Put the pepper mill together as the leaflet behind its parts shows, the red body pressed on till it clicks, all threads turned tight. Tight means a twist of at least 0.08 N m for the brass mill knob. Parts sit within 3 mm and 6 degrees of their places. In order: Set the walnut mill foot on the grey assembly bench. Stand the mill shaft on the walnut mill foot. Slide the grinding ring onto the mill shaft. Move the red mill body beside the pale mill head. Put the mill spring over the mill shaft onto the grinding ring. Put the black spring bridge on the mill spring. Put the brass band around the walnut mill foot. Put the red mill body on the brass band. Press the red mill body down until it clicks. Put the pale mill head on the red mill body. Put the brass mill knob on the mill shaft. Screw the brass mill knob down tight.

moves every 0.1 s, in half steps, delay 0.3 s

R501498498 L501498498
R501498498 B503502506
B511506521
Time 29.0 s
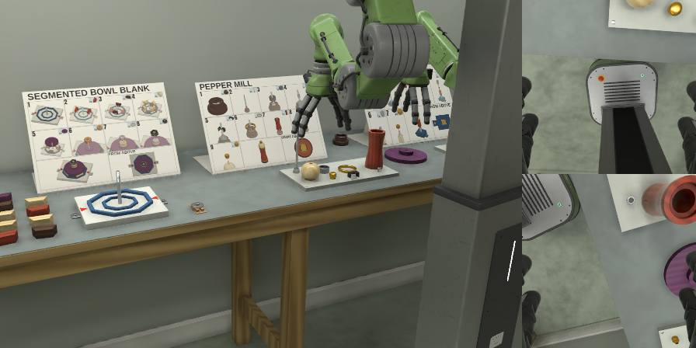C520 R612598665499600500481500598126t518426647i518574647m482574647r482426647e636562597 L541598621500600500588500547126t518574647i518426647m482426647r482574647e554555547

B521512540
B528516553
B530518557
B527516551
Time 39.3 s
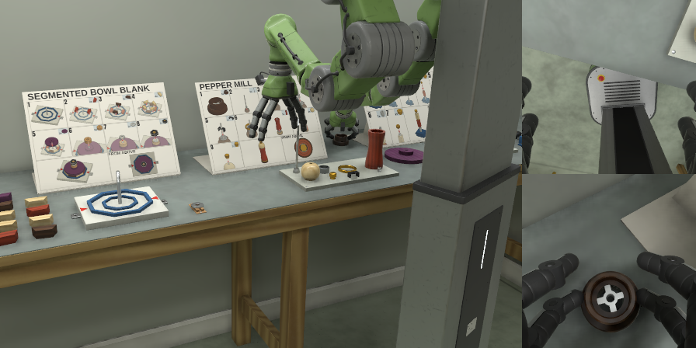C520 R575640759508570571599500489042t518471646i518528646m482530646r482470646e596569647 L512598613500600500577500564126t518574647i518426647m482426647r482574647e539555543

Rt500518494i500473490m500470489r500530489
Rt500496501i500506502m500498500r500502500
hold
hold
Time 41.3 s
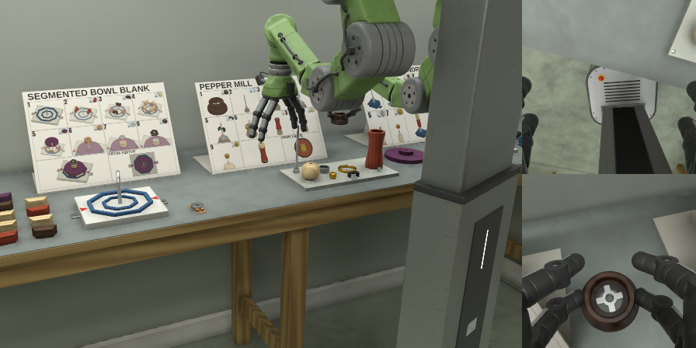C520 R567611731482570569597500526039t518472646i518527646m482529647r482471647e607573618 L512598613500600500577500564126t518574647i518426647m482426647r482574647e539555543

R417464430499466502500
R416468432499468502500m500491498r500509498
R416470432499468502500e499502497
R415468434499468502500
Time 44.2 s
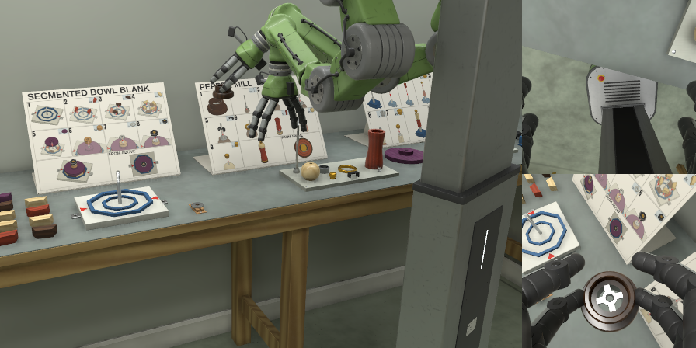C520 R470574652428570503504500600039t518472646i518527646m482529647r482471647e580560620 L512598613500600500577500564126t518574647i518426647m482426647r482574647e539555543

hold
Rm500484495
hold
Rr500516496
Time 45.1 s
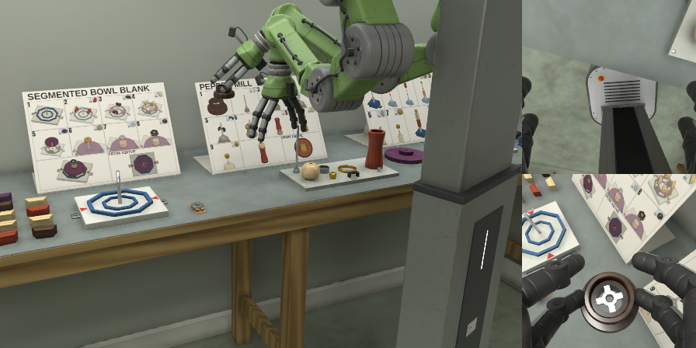C520 R472574652429570503505500600039t518472646i518527646m482529646r482472646e582560619 L512598613500600500578500563126t518574647i518426647m482426647r482574647e540555542

B443519464
Rm500483495 B441520462
B443520463
Rm500482495 B449518467
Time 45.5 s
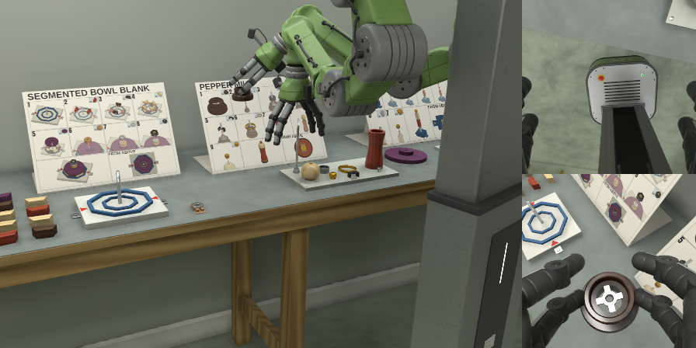C520 R490573642429570510513500599039t518472646i518527646m482528647r482472647e596560600 L527598600500600500583500556126t518574647i518426647m482426647r482574647e548555527

B459514474
Rr500518495 B472509482
B487504491
hold
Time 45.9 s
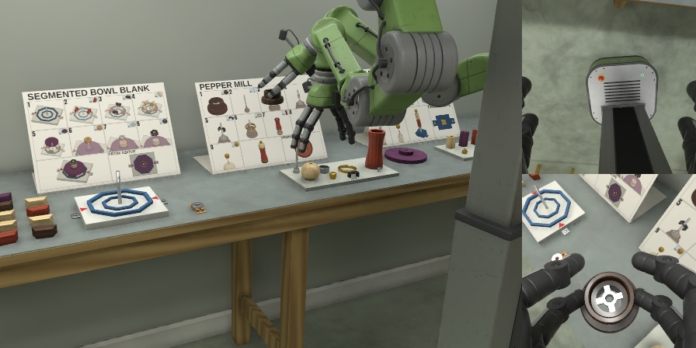C520 R508573631430570517523500597039t518472646i518527646m482528647r482471647e609560580 L541597584500600501588500548126t518574647i518426647m482426647r482574647e555555512

hold
hold
Rr500519495
Rm500481495
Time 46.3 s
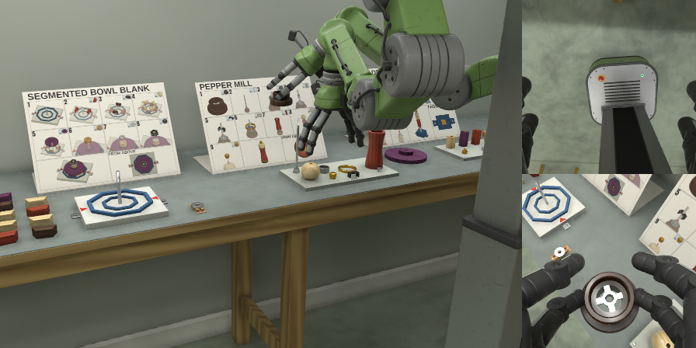C520 R511574630431570518525500597039t518472646i518527646m482528647r482471647e611560577 L543598583500600500588500547126t518574647i518426647m482426647r482574647e556555510

hold
hold
hold
hold
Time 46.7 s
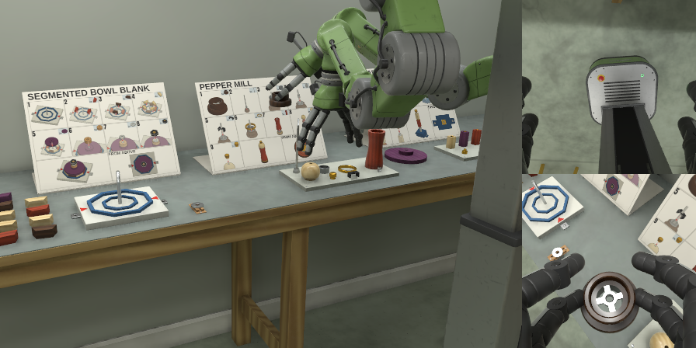C520 R511574630431570518524500597039t518472646i518527646m482528647r482472647e612560576 L543598583500600500588500547126t518574647i518426647m482426647r482574647e556555509

Rr500520495
hold
R503498495m500480495 L503500495
R503508495e500512500 L503510495e500512500
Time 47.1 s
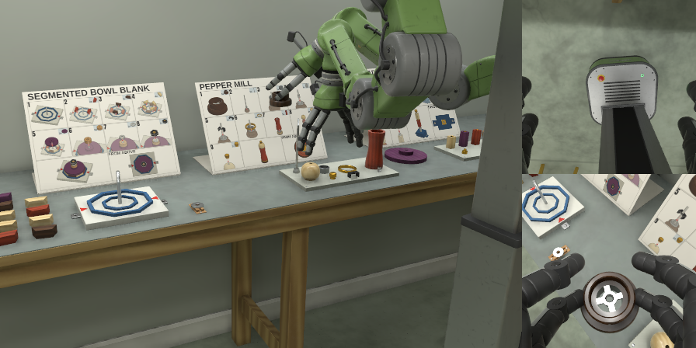C520 R511574630431570517524500597039t518472646i518527646m482528647r482472647e611560577 L543598583500600500588500547126t518574647i518426647m482426647r482574647e556555510

R502524496e499526502 L502524496e499526502
R503542499e499540502 L502540501e499540502
R500552500r500520494e500546500 L502552501e499548502
R502556501e501550498 L500556500e500552500
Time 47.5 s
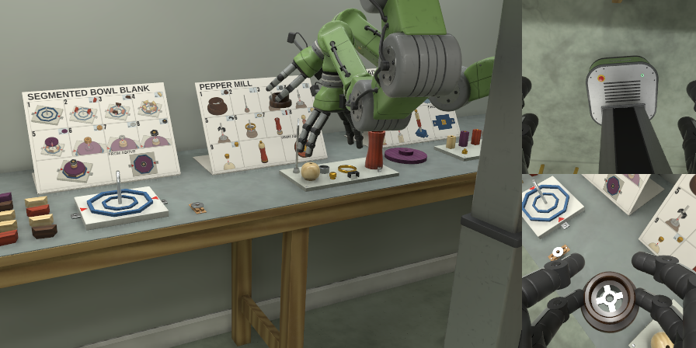C520 R511576629431570518524500597039t518472646i518527646m482528647r482472647e612562576 L543600583500600500588500547126t518574647i518426647m482426647r482574647e556558509

R501550498e500548500 L501550498e500550500
R502544496m500479494r500521494e500546500 L501544498e500548500
R502542496e499546502 L504544497e499548502
R503542499e499546502 L503544499e499546502
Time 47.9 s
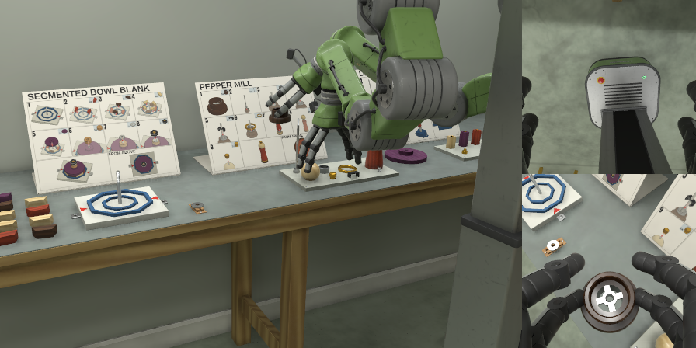C520 R511586630431570517524500597039t518472646i518527646m482528647r482472647e612570576 L543610583500600500588500547126t518574647i518426647m482426647r482574647e556565509

R502544501e499546502 L501544498e499546502
R501540498e499544502 L500540500e499544502
R501530498r500521493e496540503 L501532498e499538502
R501514498e495526504 L501516498
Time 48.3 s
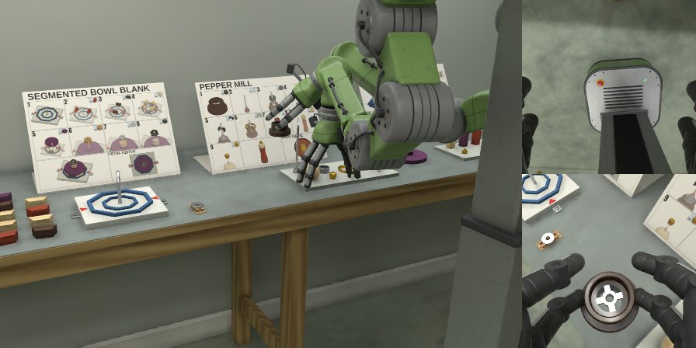C520 R511597630431570518524500597039t518472646i518527646m482528647r482472647e612582576 L543621583500600500588500547126t518574647i518426647m482426647r482574647e556578509

Rm500479493e498510504
Rr500521493
Rm500478493
hold
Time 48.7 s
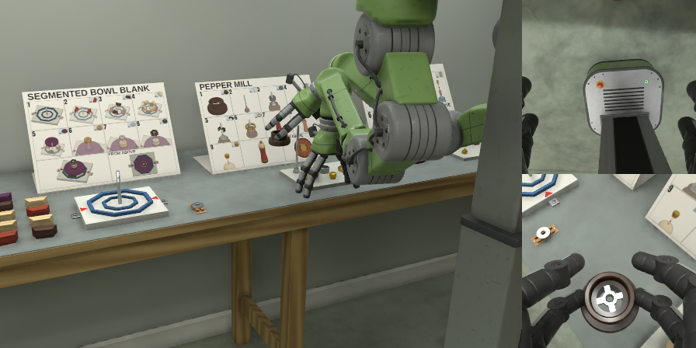C520 R511601630431570518524500597039t518472646i518527646m482528647r482472647e611588577 L543625583500600500588500547126t518574647i518426647m482426647r482574647e556583510

Rr500522493
hold
L473496504505492512500
L434490511516480526500
L407482515522472536500
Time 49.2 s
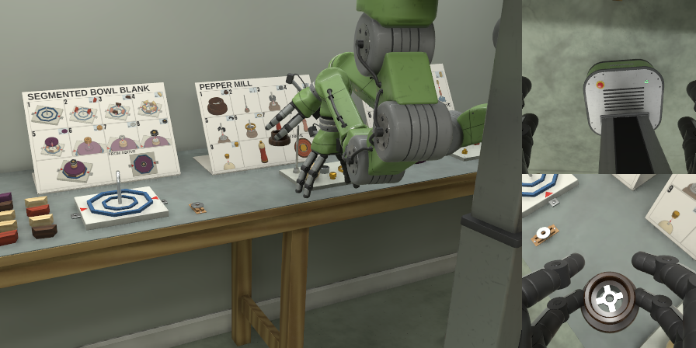C520 R511601630431570518524500597039t518472646i518527646m482528647r482472647e611588577 L543625583500600500588500547126t518574647i518426647m482426647r482574647e556583510

L397474512523470539500
L397466508525468538500
L398460506527466539500
Rm500477492 L401454500527468539500
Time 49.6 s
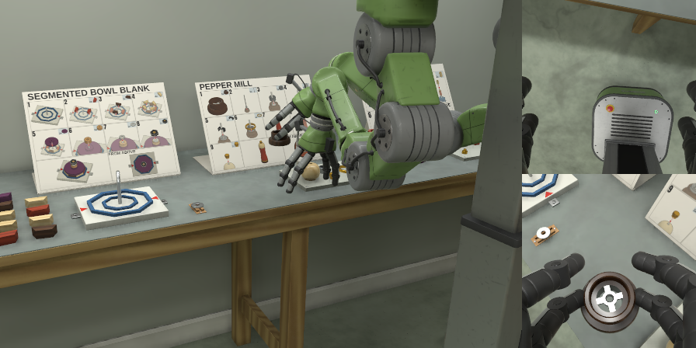C520 R511601630431570518524500597039t518472646i518527646m482528647r482472647e611588577 L525622586478597511578511562126t518574647i518426647m482426647r482574647e555586508

L403448497527468539500
Rr500523492 L408444491528470537500
L410438487528470537500
L414434483530472538500
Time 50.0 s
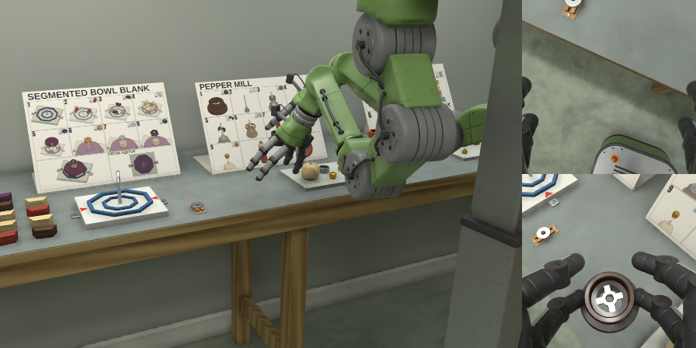C520 R511601630431570518524500597039t518472646i518527646m482528647r482472647e611588577 L506614587454587519561515578126t518574647i518426647m482426647r482574647e555589507

L418430480530472538500
L423426474530474538500
L427420471530474538500
L433416468530476538500
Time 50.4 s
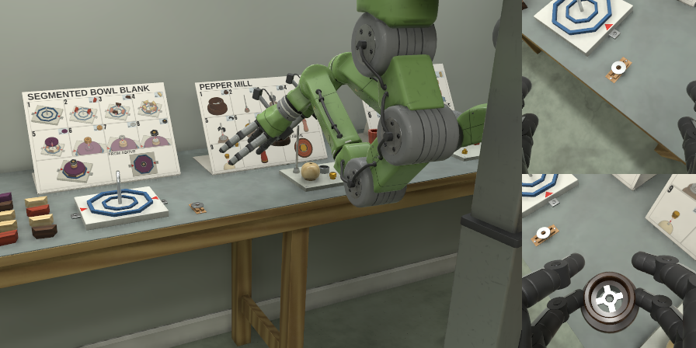C520 R511601630431570518524500597039t518472646i518527646m482528647r482472647e611588577 L487601585430568523540510591126t518574647i518426647m482426647r482574647e555592506

Rm500477492 L439414466530478538500
L444412464529480540500
L450408463529482540500
Rr500524492 L458406460529486540500
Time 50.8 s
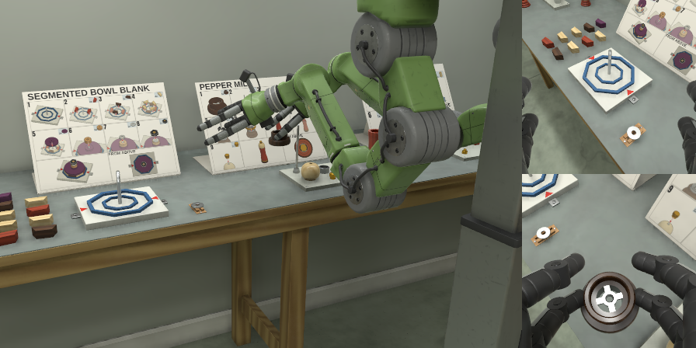C520 R511601630431570518524500597039t518472646i518527646m482528647r482472647e611588577 L471584579412543521522498597126t518574647i518426647m482426647r482574647e555595505

Rm500476492 L462404456528486542500
L469404455527488543500
L476402456527490543500
L484400458524494544500
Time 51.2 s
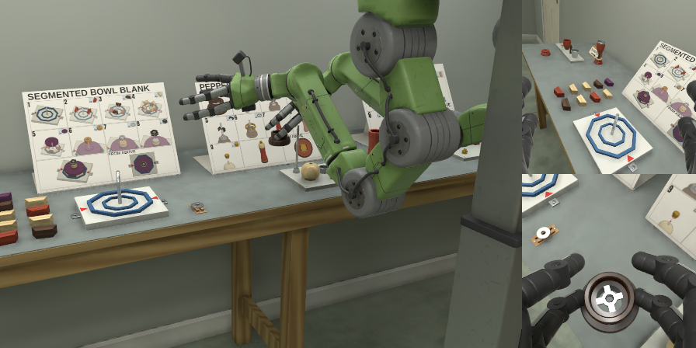C520 R511601630431570518524500597039t518472646i518527646m482528647r482472647e611588577 L459562570402510515513480597126t518574647i518426647m482426647r482574647e555598505

L491398457524496546500
L499396459523500548500
L505394460520502549500
L514394464516506551500
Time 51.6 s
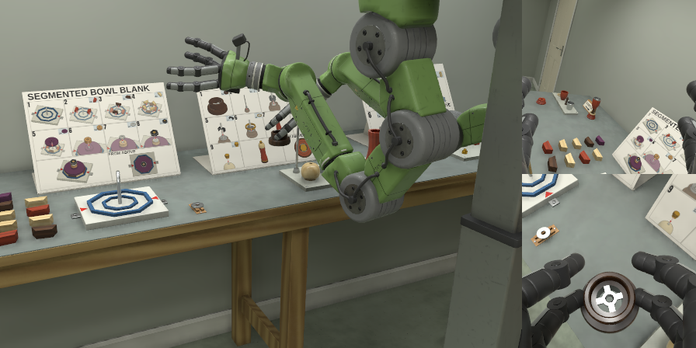C520 R511601630431570518524500597039t518472646i518527646m482528647r482472647e611588577 L455544562402482510515469594126t518574647i518426647m482426647r482574647e554599505

Rr500525491 L523396469514510552500
L528400481510520555500
L533404492506530553500
L535420507499542549500
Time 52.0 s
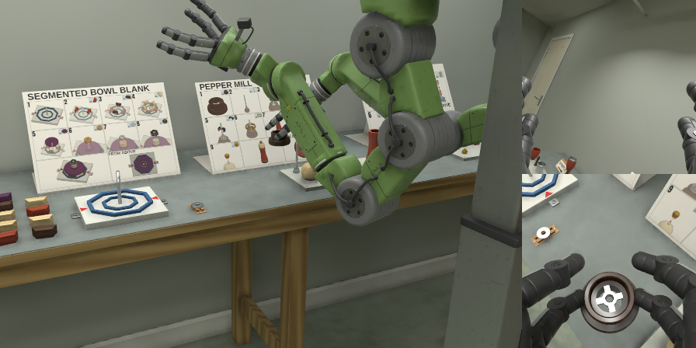C520 R511601630431570518524500597039t518472646i518527646m482528647r482472647e611588577 L457521555414449508530464588126t518574647i518426647m482426647r482574647e553601506

Rm500475492 L537436519491548543500
L525462526485546528500
L509486531480538512500
L488514537472530497500
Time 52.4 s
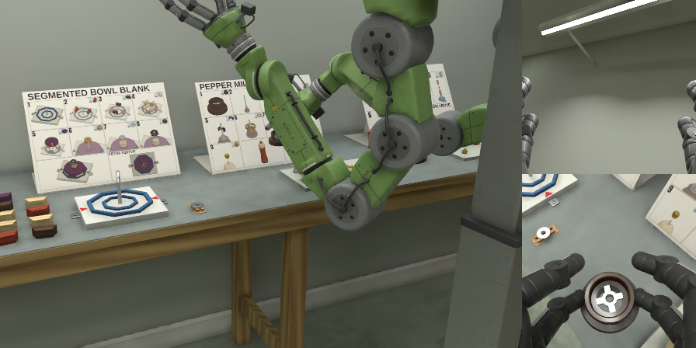C520 R511601630431570518524500597039t518472646i518527646m482528647r482472647e611588577 L464503555441423523560477577126t518574647i518426647m482426647r482574647e547604509

L473538540463524488500
L457558536456514481500
L441574530451502477500
L434584518453494473500
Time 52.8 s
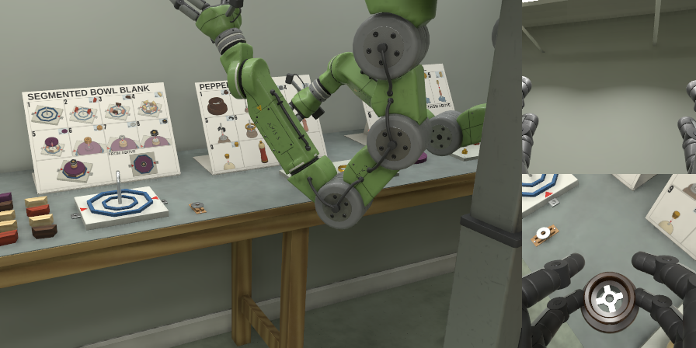C520 R510601630431570518524500597039t518472646i518527646m482528647r482472647e611588577 L464502563455425549579492561126t518574647i518426647m482426647r482574647e542604509

L432586505457492471500
Rr500526491 L434586493460490468500
L438584481464486466500
L441584470467484465500
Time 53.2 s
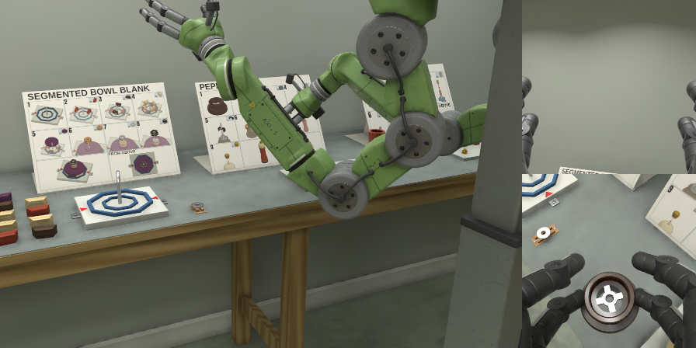C520 R511601630431570518524500597039t518472646i518527646m482528647r482472647e611588577 L450521569444457571579499561126t518574647i518426647m482426647r482574647e542596506

L445582463471482465500
Rm500474491 L450582454474480464500
L453578447474476464500
L457576439475474465500
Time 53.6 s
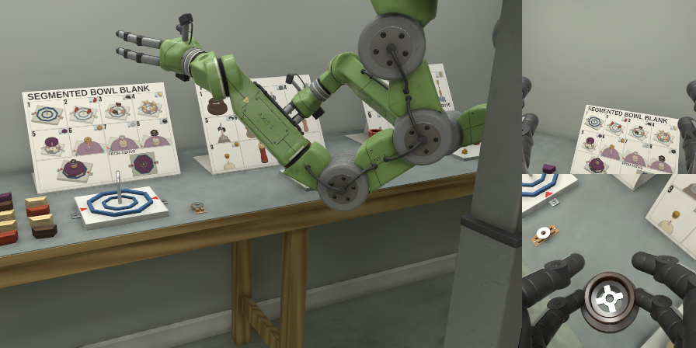C520 R511601630431570518524500597039t518472646i518527646m482528647r482472647e611588577 L436539564430489571572496570126t518574647i518426647m482426647r482574647e541592505

L461572432478474464500
L468568427480472465500
L473564421482470466500
L478564417481468468500
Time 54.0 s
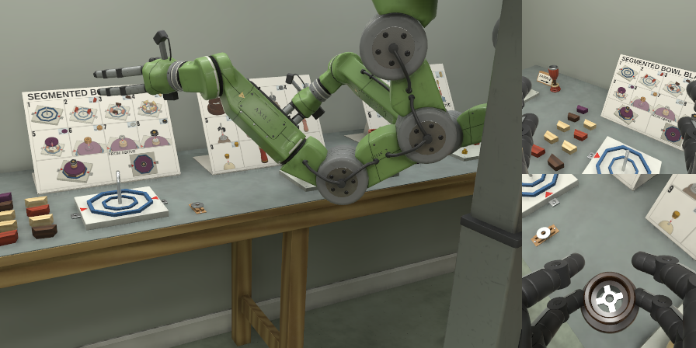C520 R511601630431570518524500597039t518472646i518527646m482528647r482472647e611588577 L427555554421515560559492580126t518574647i518426647m482426647r482574647e540589505

L482558412483466468500
L489554409483464468500
L494550407484462469500
L500544403483462471500
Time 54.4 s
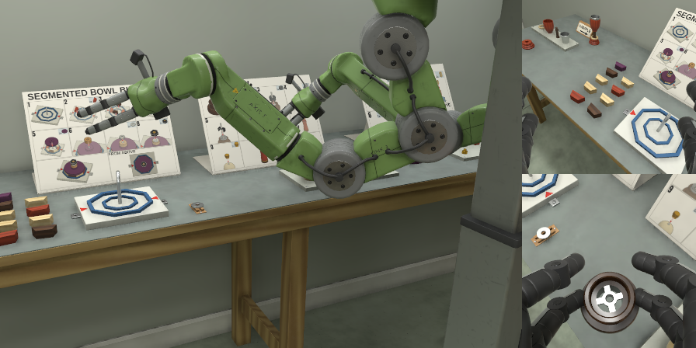C520 R511601630431570518524500597039t518472646i518527646m482528647r482472647e611588577 L421571534418544536536492593126t518574647i518426647m482426647r482574647e537584504

L505540403485462472500
L507528429488472480500
Rm500473491r500527490 L505510469493486492500
hold
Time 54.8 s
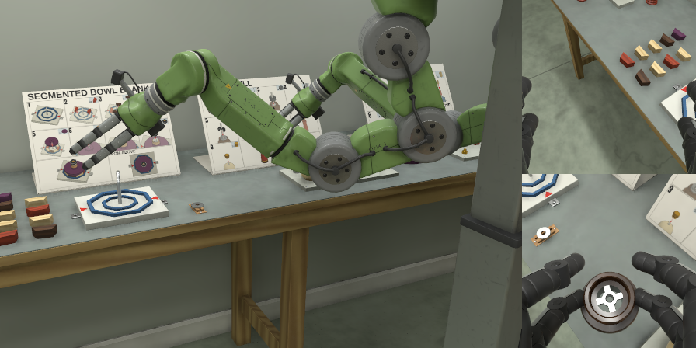C520 R511601630431570518524500597039t518472646i518527646m482528647r482472647e611588577 L420582513424564508509497600126t518574647i518426647m482426647r482574647e534581503

hold
hold
hold
hold
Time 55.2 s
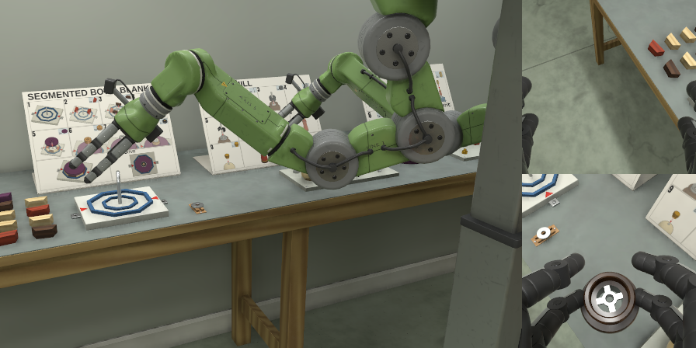C520 R511601630431570518524500597039t518472646i518527646m482528647r482472646e611588577 L420584509426567502503500600126t518574647i518426647m482426647r482574647e533580503

L505496498
hold
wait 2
R503524499
R503552499
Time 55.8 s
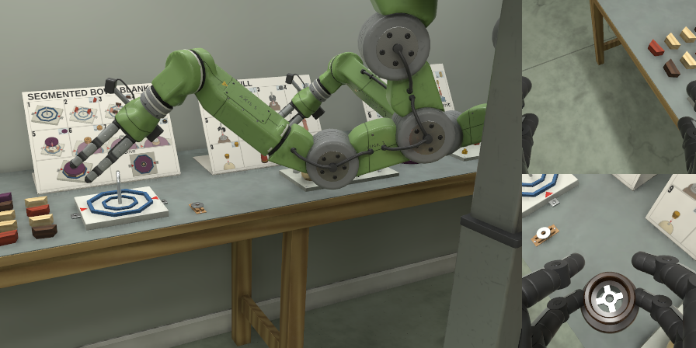C520 R511601630431570518524500597039t518472646i518527646m482528647r482472646e611588577 L421583509426567502503500600126t518574647i518426647m482426647r482574647e534580503

R504580497
R503594499r500528490
R503604499
R503598499
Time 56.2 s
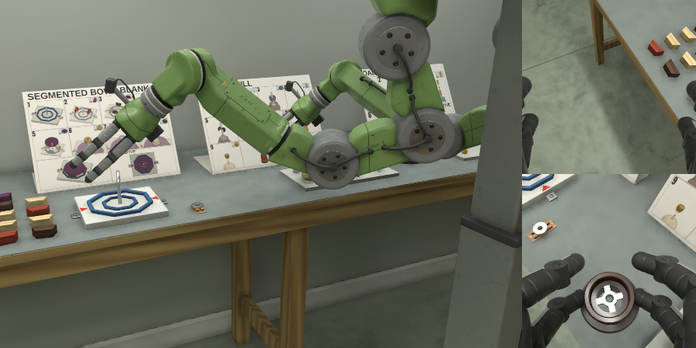C520 R510608630431570517524500597039t518472646i518527646m482528647r482472646e612589576 L420583509426567502503500600126t518574647i518426647m482426647r482574647e534580503

R503584499m500472490
R503566499
R503544499
R503528499
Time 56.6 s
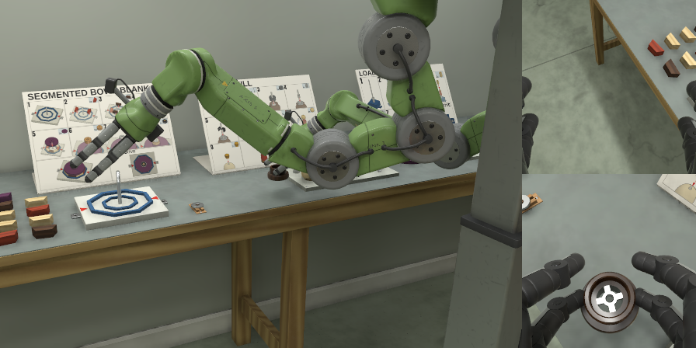C520 R510631630431570517524500597039t518472646i518527646m482528647r482472647e616596573 L421583509426567502503500600126t518574647i518426647m482426647r482574647e534580503

R503518499
R503516499
hold
R503502499
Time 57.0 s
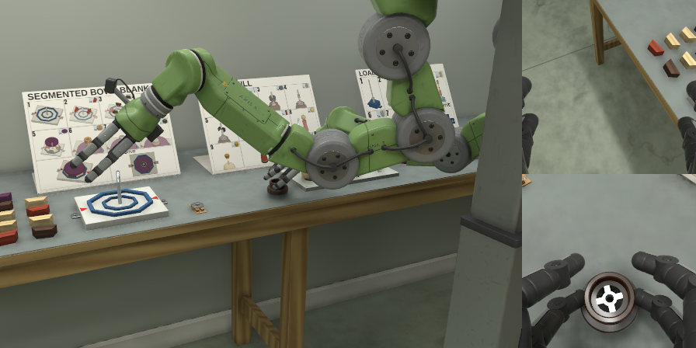C520 R510638629431570517524500597039t518472646i518527646m482528646r482472647e616597573 L420583509426567502503500600126t518574647i518426647m482426647r482574647e534580503

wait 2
Rt500494500i500507500m500478492r500522492
Rt500489500i500512500m500484494r500516494
Rm500486495r500513495
Rm500488495r500511495
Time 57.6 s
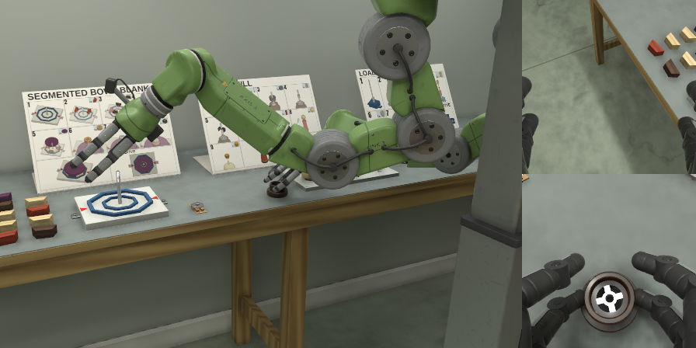C520 R510639629430570518524500597042t518471646i518529646m482528646r482472646e616597573 L421583509426567502503500600126t518574647i518426647m482426647r482574647e534580503

Rm500490496r500510496
Rm500492497r500508497
Rm500494499r500506499
Rm500496500r500504500
Rm500498500r500503500
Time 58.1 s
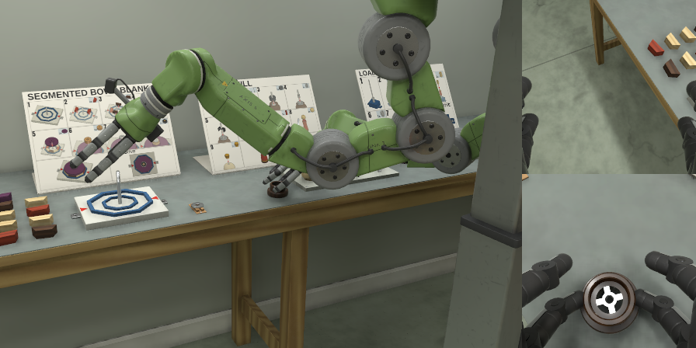C520 R510640629431570518524500597061t518462646i518539646m482529645r482471645e616597573 L421583509426567502503500600126t518574647i518426647m482426647r482574647e534580503

R503496499m500499500r500501500
Rm500501501r500499501
Rm500503501r500497501
Rm500504501r500496501
Rm500506501r500494501
R503488499499502502500m500506500r500494500
R503466499501504503500m500505500r500495500
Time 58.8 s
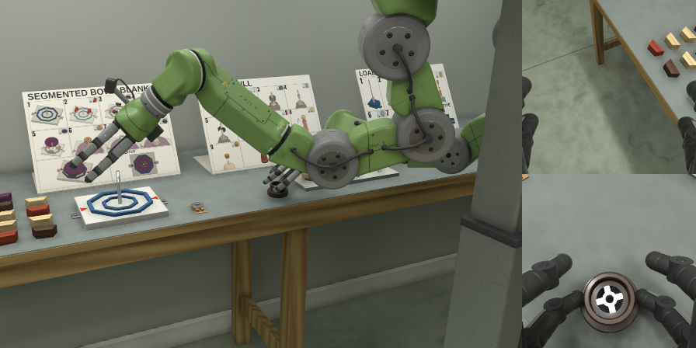C520 R510639629431570518524500597061t518462646i518539646m482532646r482469646e616597573 L420583509426567502503500600126t518574647i518426647m482426647r482574647e534580503

R505454503501508503500
R508456506501514503500
R517464515503520504500t500505500i500494500m500494500r500506500
R528466533503528506500t500511500i500489500m500488500r500512500
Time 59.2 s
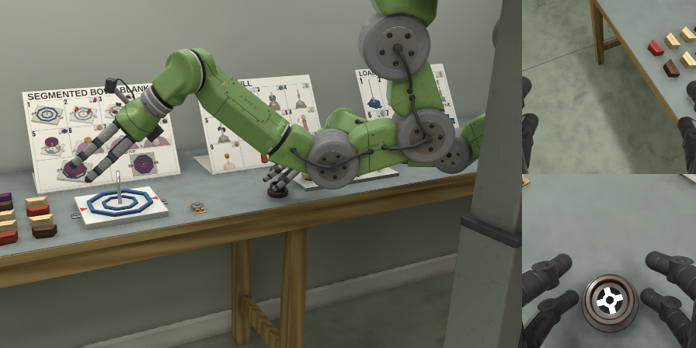C520 R511637629430569519526500597061t518462646i518539646m482538646r482463646e617597572 L420583509426567502503500600126t518574647i518426647m482426647r482574647e534580503

R540472545503534508500t500512500i500488500m500488500r500512500
R546476555503536508500t500511500i500488500m500488500r500512500
R549478557505536507500t500501500i500497500m500497500r500503500
R550478560506536505500t500509498i500487497m500486497r500513497
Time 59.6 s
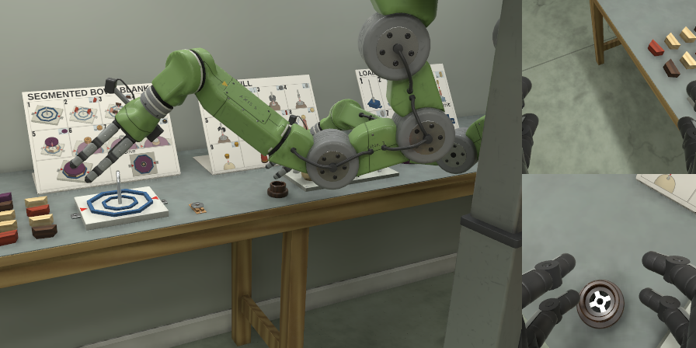C520 R515628635432566531542500591047t518469646i518532646m482531647r482469646e620597570 L420583509426567502503500600126t518574647i518426647m482426647r482574647e534580503

R550480560506536505500t500504500i500496500m500496500r500504500
R552480561506538505500t500503501i500497501
R548482556506536505500t500503500i500495499m500494499r500506499
R540484548506530505500t500512496i500481493m500481493r500519493
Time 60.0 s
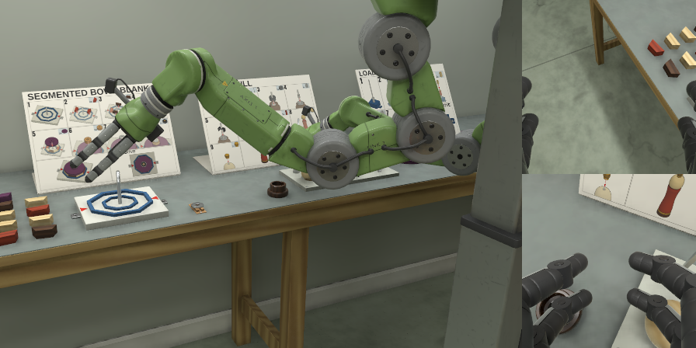C520 R523624646438563547561500579031t518476646i518523646m482522646r482478646e622597569 L421583509426567502503500600126t518574647i518426647m482426647r482574647e534580503

R531488536504522505500t500500501i500501501m500502501r500498501
Rt500496502i500507503
hold
hold
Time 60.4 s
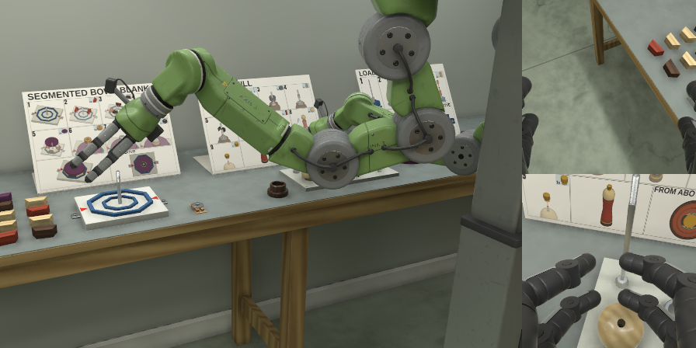C520 R533620658449558563578500563012t518484645i518513644m482512644r482488644e623597569 L421583509426567502503500600126t518574647i518426647m482426647r482574647e534580503

Rt500499500
R503498499
R501500503
R493508514
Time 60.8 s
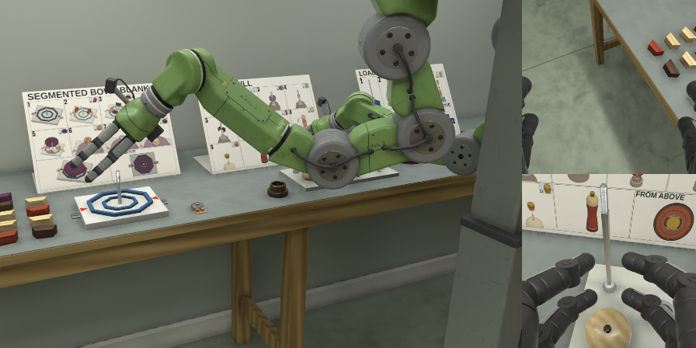C520 R535620660452557566581500559023t518481647i518519647m482520647r482480647e623597570 L421583509426567502503500600126t518574647i518426647m482426647r482574647e534580503

R482516527
R477514531
R478508529
R482502527
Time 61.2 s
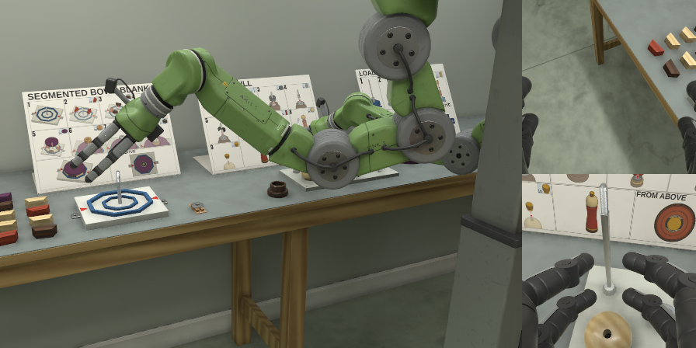C520 R533621663452557566581500559023t518480647i518520647m482520647r482480647e621597572 L421583509426567502503500600126t518574647i518426647m482426647r482574647e534580503

R485500524
R493498514
hold
R503498499
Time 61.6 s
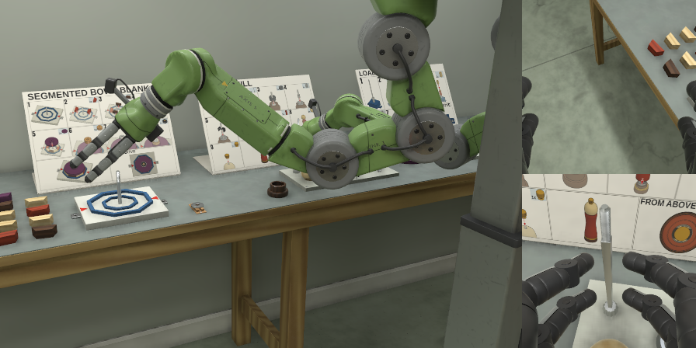C520 R528623669452557566581500559023t518480647i518520647m482520647r482480647e616595576 L420583509426567502503500600126t518574647i518426647m482426647r482574647e534580503

Rt500503500i500497500m500496500r500503500
Rt500505500i500495500m500494500r500505500
Rt500505500i500494500m500494500r500505500
Rt500505500i500494500m500494500r500506500
Rt500505500i500494500m500494500r500506500
